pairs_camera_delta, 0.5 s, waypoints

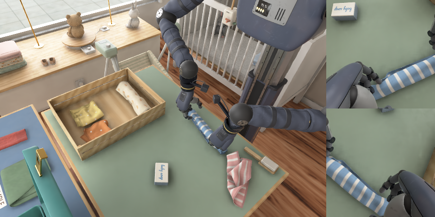R 143 15 1022, 54 42 73, -66 75 6, 31, tips 15 15 124, 15 79 125, 7 44 74, -10 40 66, -21 39 60. L 236 120 928, 36 21 91, 72 -68 -13, 31, tips 15 -15 124, 15 -80 125, 6 -44 74, -10 -40 66, -21 -39 59. Base. Camera 1604, 3 -69 -72

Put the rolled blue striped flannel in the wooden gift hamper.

R: position x=+3 y=-6 z=-9 rotation rx=-11.3 ry=-14.8 rz=+4.3 grip=+1 thumb thumb_x=+0 thumb_y=+0 thumb_z=+0 index index_x=+0 index_y=+1 index_z=+1 middle middle_x=+0 middle_y=+0 middle_z=+0 ring ring_x=+0 ring_y=+0 ring_z=+0 little little_x=+0 little_y=+0 little_z=+0 | L: position x=+1 y=-9 z=-8 rotation rx=-9.4 ry=-6.5 rz=+15.8 grip=-1 thumb thumb_x=+0 thumb_y=+0 thumb_z=+0 index index_x=+0 index_y=+0 index_z=+0 middle middle_x=+0 middle_y=+0 middle_z=+0 ring ring_x=+0 ring_y=+0 ring_z=+0 little little_x=+0 little_y=+0 little_z=+0 | base forward=+0 left=+0 turn_left=+0.0
